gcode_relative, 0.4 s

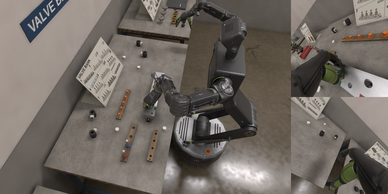R 334 -472 218, -1 0 -100, 100 0 -1, 96, tips 15 -12 123, 23 106 124, 6 106 125, -10 40 66, -21 39 60. L 452 250 66, 0 1 -100, -67 -74 -1, 19, tips 17 -30 124, 23 -63 124, 6 -65 125, -10 -40 61, -21 -40 55. Base. Camera 281 1034 1212, 15 -59 -80, -97 -24 -1

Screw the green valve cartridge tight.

T1 G91 G1 X-0.7 Y0.4 Z0.4
T2 G91 G1 X-0.1 Y1.1 Z0.1 A0.2 B0.5 C-44.7 S3.7
T2 M100 (index) -0.1 1.0 -0.2
T2 M100 (ring) 0.1 -1.4 -2.3
T2 M100 (little) -0.6 0.0 -2.2
